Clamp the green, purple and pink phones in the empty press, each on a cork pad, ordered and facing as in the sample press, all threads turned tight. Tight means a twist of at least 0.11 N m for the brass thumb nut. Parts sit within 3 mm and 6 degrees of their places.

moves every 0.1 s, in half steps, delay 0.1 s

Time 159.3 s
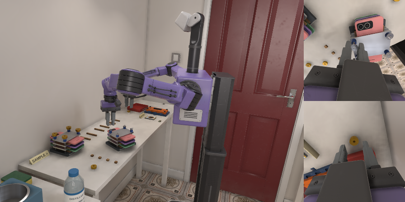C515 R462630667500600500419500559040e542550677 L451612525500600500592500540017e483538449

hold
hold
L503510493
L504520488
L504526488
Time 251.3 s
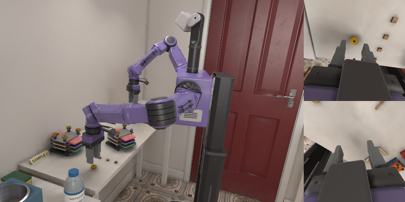C515 R475603601499600499450501586060e530504646 L444631466500600500537500593040e511555419

R509496569
R504498538
hold
hold
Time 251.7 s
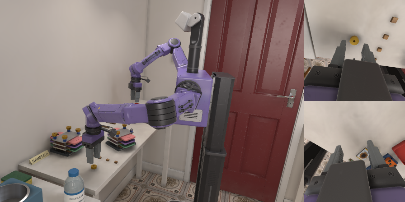C515 R477602615500600499450500586060e539507655 L444630466500600500536500593040e511555419

hold
hold
L500514500
L500528500
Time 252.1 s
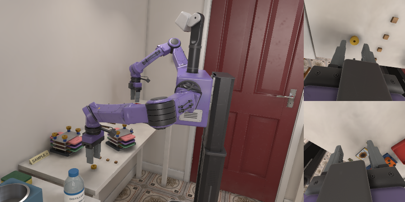C515 R477602615500600500450500586060e539507655 L444631466500600500537500593040e511555419

L502540499
L502540499
L503534501
L500526500
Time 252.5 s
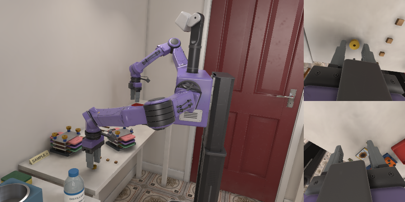C515 R477602615500600500450500586060e539507655 L444637466500600500536500593040e509555420

L500516500
hold
L500502500
hold
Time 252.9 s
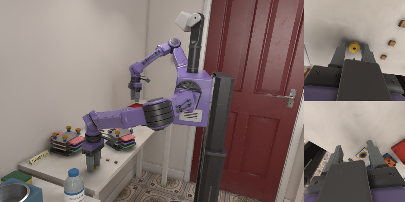C515 R477602615500600500450500586060e539507655 L444639466500600500537500593040e509556420

hold
L500500500500500500480
hold
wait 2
L501486502500500500494
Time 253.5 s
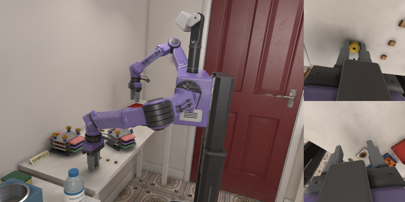C515 R477602615500600500450500586060e539507655 L444640466500600500537500593025e509556420

L501464504
L502446518500488500500
L505440540500470500500
L509444569500448500500
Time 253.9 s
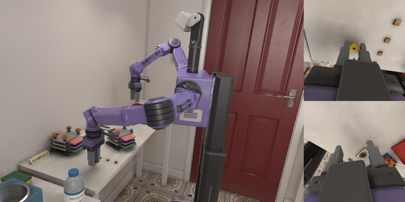C515 R477602615500600500450500586060e539507655 L444635467500600500535500594025e509555420

L509448595500426500500
L512452613500412500500e446472537
L515454621502404499500
R500500500 L516454622502402499500
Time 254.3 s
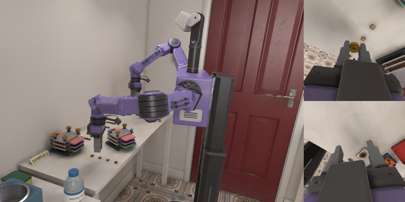C515 R477602615500600500450500586060e539507655 L446625483499600500491500600025e504551423

L516454622502400499500
L515454621500404500500e439448571
L514454624500408500500e442446578
L513458615500426500500e449452578
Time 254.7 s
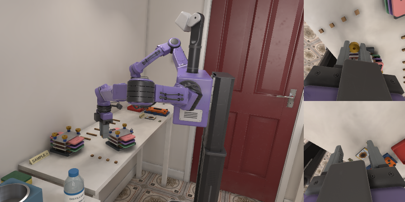C515 R477602615500600500450500586060e539507655 L448617504500600499439500580025e493543434

L511464594500454500500
L508476565
L505486535503494501500
L502494513503498501500
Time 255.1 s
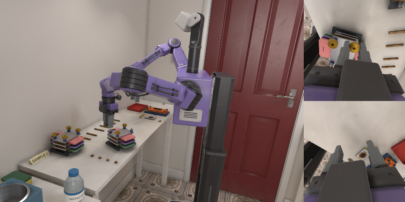C515 R477602615500600500450500586060e539507655 L450612519500600499421501561025e486535446

hold
hold
hold
hold
L508508512
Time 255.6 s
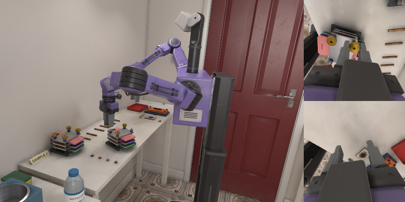C515 R477602615500600500450500586060e539507655 L450611520500600500420500561025e485535446

L515514521
L515520519
L508520512
L503522505
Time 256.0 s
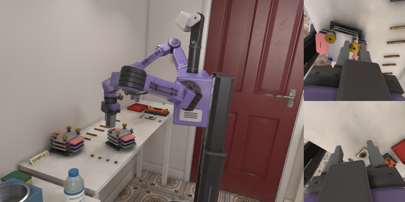C515 R477602615500600500450500586060e539507655 L452614523500600500420500561025e484535448

L500520500
L500516500
L500508500
hold
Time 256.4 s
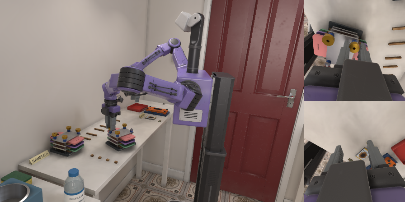C515 R477602615500600500450500586060e539507655 L452617523500600500420500561025e483536449

hold
L502502499500548500500e499518491
L502502499500596500500e497532488
L502502499500632500500e495544486
L502502499500644500500
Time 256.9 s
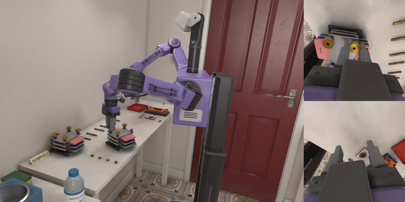C515 R477602615500600500450500586060e539507655 L452617523500600500436500576025e483538448

L500502500500646500500e498536489
L500500500500648500500e497536492
L500500500500648500500
L500500500500648500500e499536491
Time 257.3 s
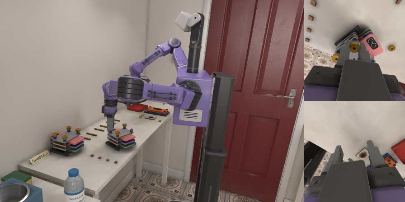C515 R477602615500600500450500586060e539507655 L452617523500600500503500600024e483544446

L500500500500648500500
L500500500500648500500e498538497
L500500500500646500500
L500500500500646500500e499538496
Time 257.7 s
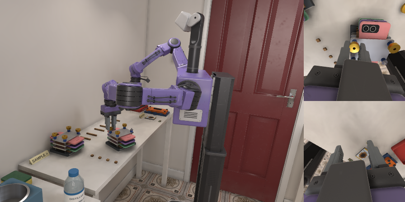C515 R477602615500600500450500586060e539507655 L452617523500600500578500562024e482550445

L500500500500648500500
L500500500500648500500
L501500502500648500500e502534499
L501500502500648500500
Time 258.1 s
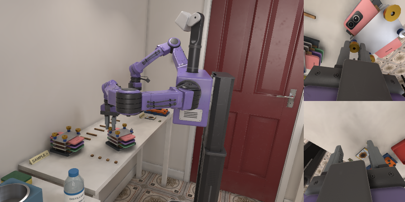C515 R477602615500600500450500586060e539506655 L452617523500600500596500471024e482555445

L501500502500648500500
L501500502500648500500e502530499
L501500502500646500500
L503500501500646500500e503536501
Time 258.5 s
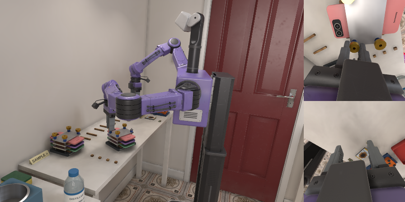C515 R477602615500600500450500586060e539507655 L452617523500600500540500409024e482560445

L503500501500648500500
L503500501500648500500e504538502
L502500499500648500500
L502500499500648500500
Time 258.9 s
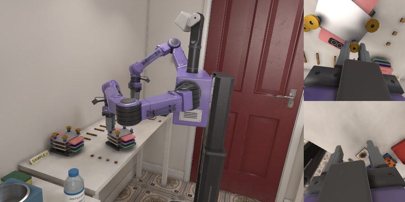C515 R476602615500600500450500586060e539507655 L452617523500600500457500410024e483566445

L502500499500648500500e503532505
L502500499500640500500
L502500499500600500500
hold
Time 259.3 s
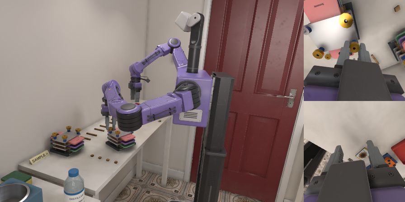C515 R477602615500600500450500586060e539507655 L452617523500600500404500473024e483571445

hold
hold
L502500499499502498500
hold
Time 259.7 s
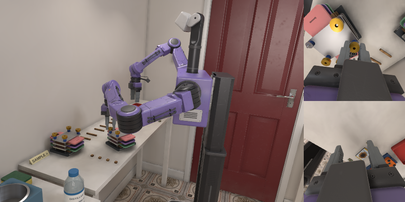C515 R477602615500600500450500586060e539507655 L452617523500600500400500495024e483572445

hold
hold
L502500499500452500510e501496497
L502500499500406500500
L502500499500370500500e496474498
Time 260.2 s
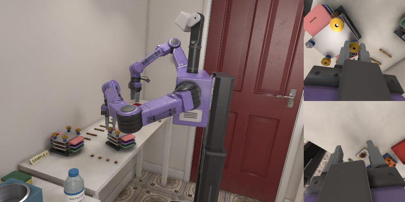C515 R477602615500600500450500586060e539507655 L452617523500600500400500490025e483572446

L500498500500358500500
L500500500500356500500e496468498
L500500500500354500500
L500500500500354500500e498470497
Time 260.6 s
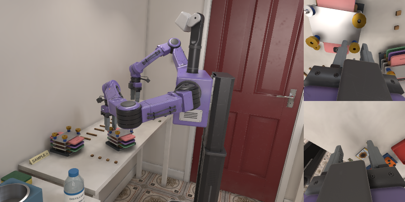C515 R477602615500600500450500586060e539507655 L452617523500600500436500423034e483567445

L499498498500354500500
L499498498500356500500e499474498
L500498500500356500500
L500500500500356500500e498476501
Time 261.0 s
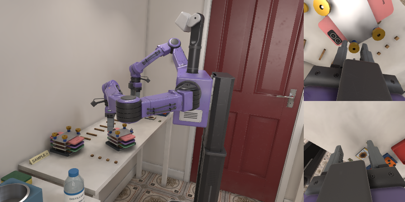C515 R477602615500600500450500586060e539507655 L452617523500600500515500401034e482562445

L500500500500356500500
L500500500500354500500e498474504
L500500500500354500500
L500500500500354500500e499470503
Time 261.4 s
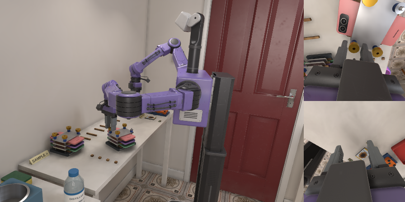C515 R477602615500600500450500586060e539507655 L452617523500600500578500437034e482557445

L500500500500356500500
L500500500500356500500e499472506
L500498500500356500500
L500498500500356500500e501472504
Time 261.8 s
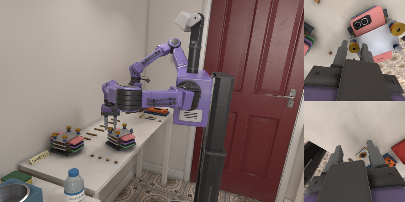C515 R477602615500600500450500586060e539507655 L452617523500600500596500527034e482552445

L500500500500354500500
L502500499500354500500e502472503
L500500500500354500500
L500500500500356500500e501468509
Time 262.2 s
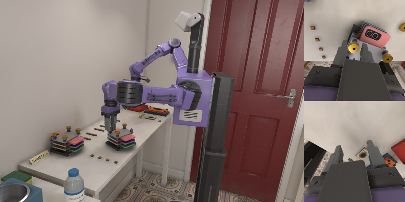C515 R477602615500600500450500586060e539507655 L452617523500600500544500590034e482546446

L500498500500356500500
L500498500500356500500e502468511
L500498500500362500500
L500500500500402500500
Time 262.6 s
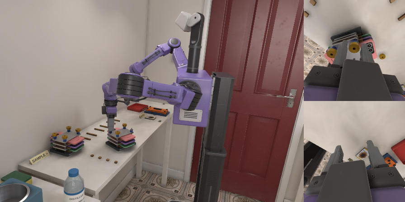C515 R477602615500600500450500586060e539507655 L452617523500600500472500596034e483540448

L500500500500446500500
hold
hold
hold
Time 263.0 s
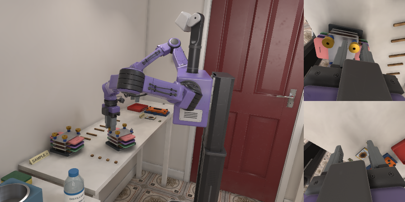C515 R477602615500600500450500586060e539507655 L452617523500600500426500568034e483537449

hold
L500500500500548500486e499518491
L500500500501596502500
L500500500500630500500e497540485
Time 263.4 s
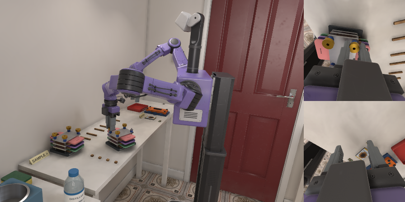C515 R477602615500600500450500586060e539507655 L452617523500600500430500571024e483538449

L500500500500642500500
L500500500500644500500e498538489
L500500500500644500500
L500500500500644500500e499536491
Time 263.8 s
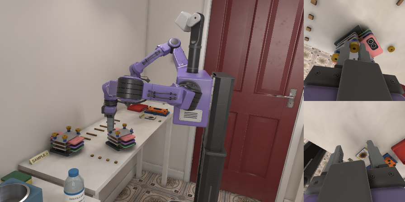C515 R477602615500600500450500586060e539507655 L452617523500600500501500600024e482544447

L500500500500646500500
L500500500500646500500e500536490
L500500500500646500500
L500500500500644500500e499534496
